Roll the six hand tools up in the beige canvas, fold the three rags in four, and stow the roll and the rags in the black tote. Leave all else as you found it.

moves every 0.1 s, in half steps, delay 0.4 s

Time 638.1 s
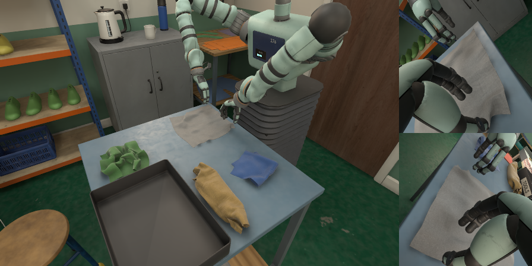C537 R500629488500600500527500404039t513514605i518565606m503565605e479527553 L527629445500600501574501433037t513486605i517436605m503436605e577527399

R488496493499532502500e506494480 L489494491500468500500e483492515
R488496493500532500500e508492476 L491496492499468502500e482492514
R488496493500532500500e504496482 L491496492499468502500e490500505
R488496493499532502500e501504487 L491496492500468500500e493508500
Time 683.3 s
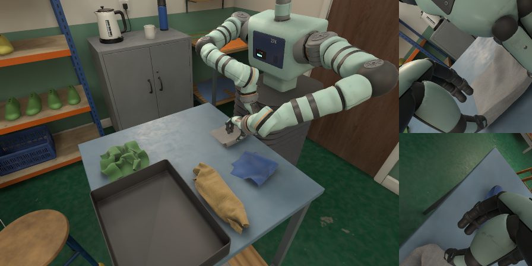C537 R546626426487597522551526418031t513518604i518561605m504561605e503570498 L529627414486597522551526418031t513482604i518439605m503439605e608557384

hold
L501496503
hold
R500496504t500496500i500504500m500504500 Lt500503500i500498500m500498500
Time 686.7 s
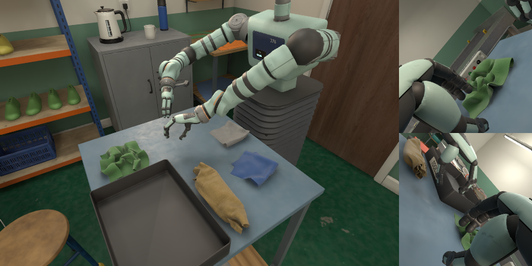C537 R461621442496591458494458409038t513514604i518565605m504565605e480597553 L472621405458590489588544519038t513486604i518435605m503435606e566542400

R457506482492514502500 L469508493497476508500
R467504484494512501500 L476506497499480506500
R477500488496508502500 L483504497500486504500
R487498494496504502500 L489500498499490502500
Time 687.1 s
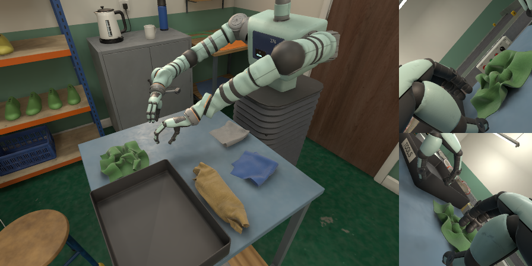C537 R448624436490587452483451414038t513514604i518565605m504565605e482599546 L463624402456587477578549538038t513486604i518435605m503435606e558550404

R495498497
R503496499500502500500
hold
R503496502
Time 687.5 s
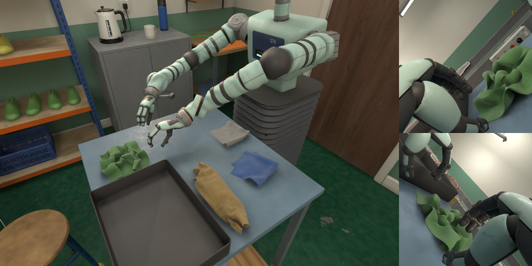C537 R440625433486585450477448418038t513514604i518565605m504565605e484599540 L458625400457585470570553548038t513486604i518435605m503435606e552556409

hold
hold
hold
hold
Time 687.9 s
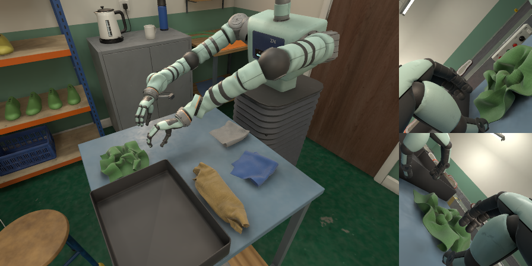C537 R440625433486585449476447418038t513514604i518565605m504565605e484599539 L457625400457585470570553549038t513486604i518435605m503435606e552557410

R507494500 L503496499
L504496498
hold
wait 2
B503502500
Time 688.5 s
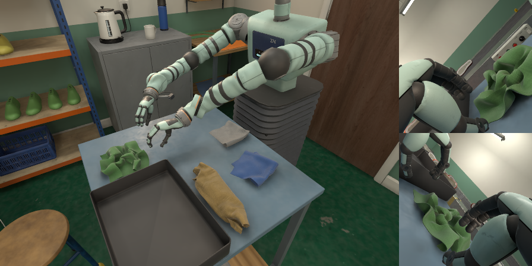C537 R440625433486585449476447418038t513514604i518565605m504565605e484599539 L457625400457585470570553549038t513486604i518435605m503435606e552557410

B513507499
B525513498
L498506492502500501500 B532517498
B529516499
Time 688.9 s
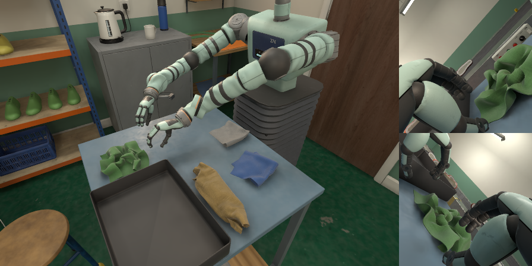C537 R440625432485585449476447418038t513514604i518565605m504565605e484599539 L457625400457585470570553549038t513486604i518435605m503435606e552557410

B517510499
hold
R516480519496500502500
hold
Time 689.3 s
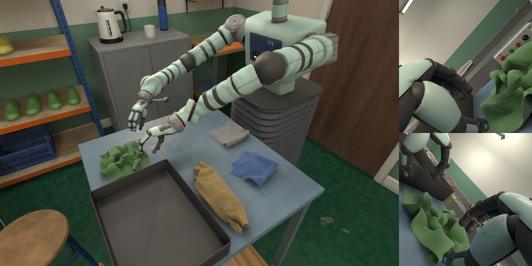C537 R432627420486585450476448418038t513514604i518565605m504565605e478599527 L449627387457585470570552549038t513486604i518435605m503435606e544557398

hold
hold
hold
hold
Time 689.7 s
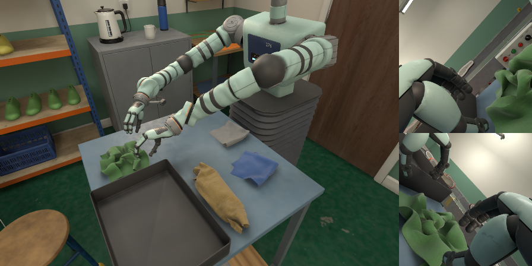C537 R433624421485584449476446419038t513514604i518565605m504565605e477599527 L450624388456584470569554548038t513486604i518435605m503435606e544556396

hold
R506492506
hold
R503498495 L499500497
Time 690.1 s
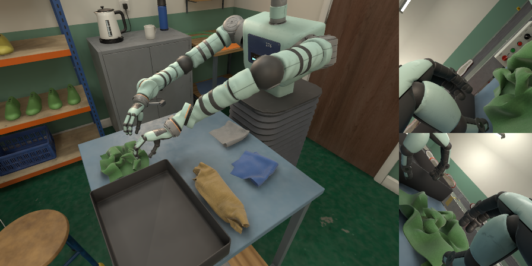C537 R432626419485585449476447419038t513514604i518565605m504565605e477599526 L449626387456585470570553548038t513486604i518435605m503435606e544557397

R506500487 L497504493
R509502477500502500500 L495506492
R511504467 L493508489
R512506462502502501500 L490510486
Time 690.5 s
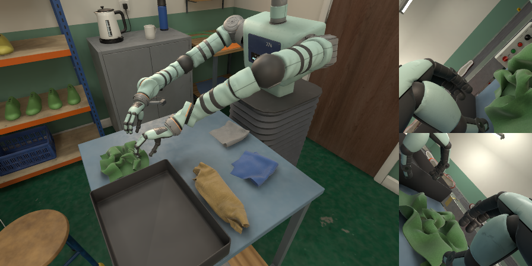C537 R432625420485585449476447419038t513514604i518565605m504565605e477599526 L449625387456585470570553548038t513486604i518435605m503435606e544557397

R513508463502504501500 L490512486
R511508471 L492512490
R508508484 L496510495500498500500
R504508493 L498508499
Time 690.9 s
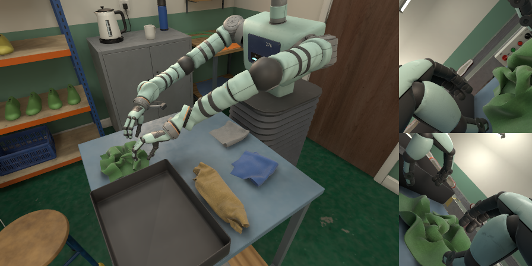C537 R433627414485585449475447419038t513514604i518565605m504565605e479599521 L447628385456585470570553548038t513486604i518435605m503435606e543559397

R504508498 L498508499
R506508499 L501508498
R506510499 L503508499
R504512500 L502508501
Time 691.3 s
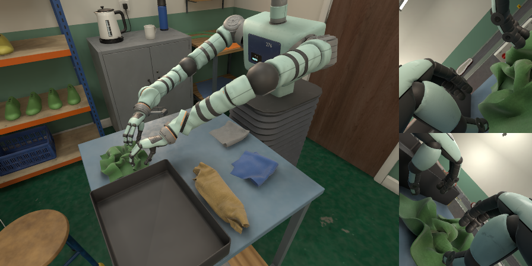C537 R434630408484585450474447419038t513514604i518565605m504565605e482597513 L445631383457585470570553549038t513486604i518435605m503435606e542563399

R503512502 L500510500
R503510502 L500510500
R503508502 L502508501
R505504503 L502504501
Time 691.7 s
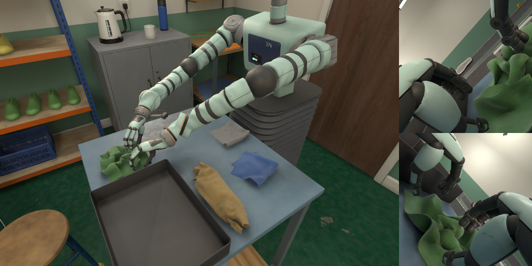C537 R434633407484585450474447419038t513514604i518565605m504565605e484597510 L445634382457585470569553549038t513486604i518435605m503435606e541566400

Rt500500501
Rt500499501 L502500501
Rt501498501
Rt501497501
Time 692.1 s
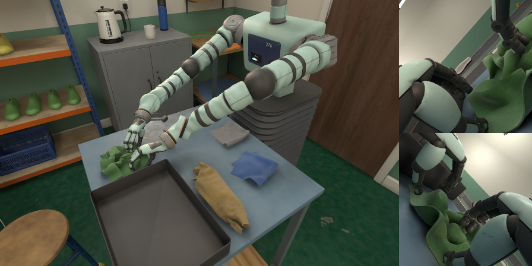C537 R434636406484585450474447419038t513515604i518565605m504565605e485598508 L444636382457585470569553549037t513485604i518435605m503435606e541569401

R505498508 L504500505t500502501
R504498517499498502500t501496500 L506500513t500503501e496498507
R505498526498496499500t500495500 L508498521500502500500
R508498536498494499500t500493500 L510498530500504500500
R509498539500492500500 L512498531t500506501
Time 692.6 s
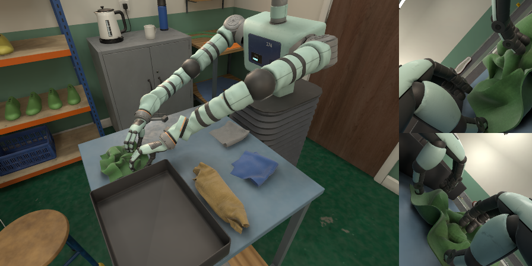C537 R434636407484585450474447419036t512516604i518565605m504565605e486598507 L444636382457585470569553549037t513485604i518435605m503435606e541569401

R509498539500492500500t499493500 L513498532500502500500
R509498539500492500500t499493501 L513500532500504500500t501506500
R507498537500492500500t499492501 L512500531t501506500
R507500537500494500500 L512500531500504500500t501507500
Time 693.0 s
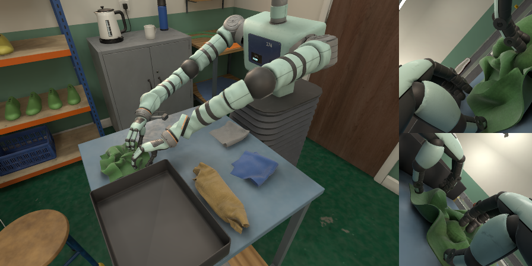C537 R435636411485585449476447419035t513517604i518565605m504565605e484601514 L446636386456585470570553548035t512483605i518435605m503435606e541567401

R507500537500494500500 L511500532500506500500e495496504
R506500536500492500500 L511500532500506500500
R506502536501492498500t499493500 L508500533500506500500
R506500536501492498500t499492500 L506500532500508500500t501507500
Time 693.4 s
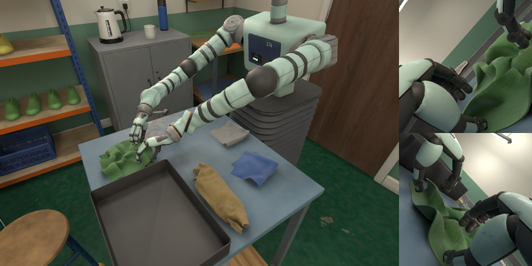C537 R436636418488585448481447417038t513515605i518565605m504565605e481603523 L448636392456585471571553546036t512484605i518435605m503435606e541566400

R504500535500492500500 L507500535500512500500
R504500535500492500500 L505500534500514500500t502507500
R504502535500494500500 L503500533500514500500
R501502536500494500500t500493500 L504500535500514500500e496498507
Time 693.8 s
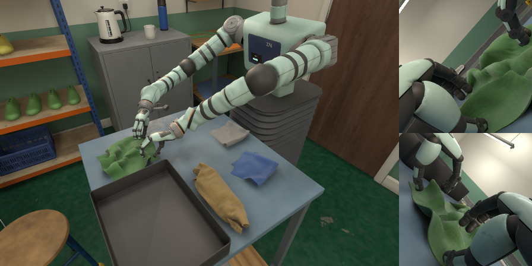C537 R437636426490585448485447417037t513515605i518565605m504565605e480605531 L450636399454585473573553543037t512485605i518435605m503435606e541565400

R501502536501492498500 L504502535502514501500e496498507
R503502537501492498500 L504502535502514501500
R504502535500492500500 L504502535500514500500
R502502534500494500500 L502500534500514500500
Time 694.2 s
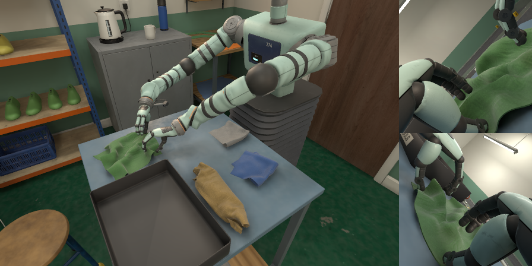C537 R437636433493585447490447416038t512514605i518565605m504565605e479607537 L450636406452585477577553536038t512486604i518435605m503435606e541564400

R502500534500494500500 L502502534500514500500
R501500536500492500500 L502502534500516500500t502505501
R502502534500492500500t500493500 L504500535500516500500
R502502534500492500500 L504500535502514501500e493500507
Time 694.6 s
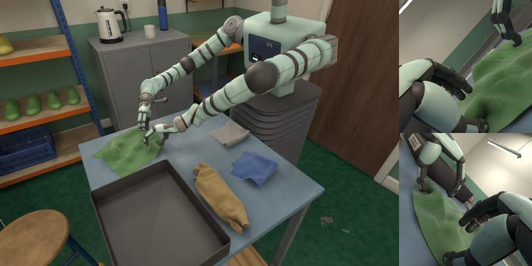C537 R437636440496585447494447415038t512514604i518565605m504565605e479607543 L451636414450585482580553528039t513487604i518435605m503435606e541563400

R502502534501494498500 L502502534502514501500
R502502532501494498500 L502502532500512500500
R501500524500494500500 L503502525501510498500
R502500515 L502502515
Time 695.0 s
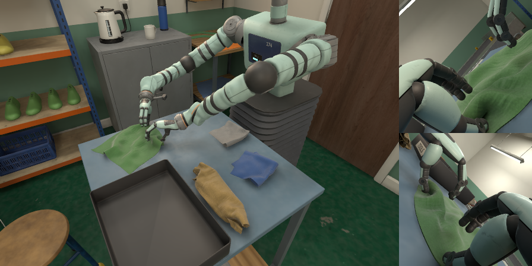C537 R437636448498585447499447415039t512514604i518565605m504565605e479607549 L451636421448585487583553518038t513486605i518435605m503435606e541563401

Rt500494501 L503502507500504500500
R503502502 Lt501505500
Rt501494501
hold
